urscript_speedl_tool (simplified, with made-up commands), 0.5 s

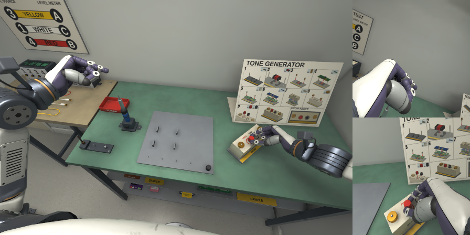R 312 509 320, -68 69 23, 32 -1 95, 6, tips 16 32 124, 16 62 126, 7 44 66, -10 42 59, -22 41 53. L -211 242 384, 83 35 43, 35 28 -89, 0, tips 21 -43 81, 18 -44 123, 7 -44 74, -10 -40 66, -22 -39 60. Base. Camera 1447, 0 76 65, 100 0 0

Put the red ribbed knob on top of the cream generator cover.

right: speedl(in_tool([-0.008, -0.001, 0.008, 0.00, 0.00, 0.00]), a=5)
right: rq_move(255)
right: set_thumb([0.000, 0.000, 0.000])
right: set_index([0.000, 0.000, 0.000])
right: set_middle([0.000, 0.000, 0.000])
right: set_ring([0.000, 0.000, 0.000])
right: set_little([0.000, 0.000, 0.000])
left: speedl(in_tool([0.000, 0.000, 0.000, 0.00, 0.00, 0.00]), a=5)
left: rq_move(255)
left: set_thumb([0.000, 0.000, 0.000])
left: set_index([0.000, 0.000, 0.000])
left: set_middle([0.000, 0.000, 0.000])
left: set_ring([0.000, 0.000, 0.000])
left: set_little([0.000, 0.000, 0.000])
set_base([0.000, 0.000, 0.000])
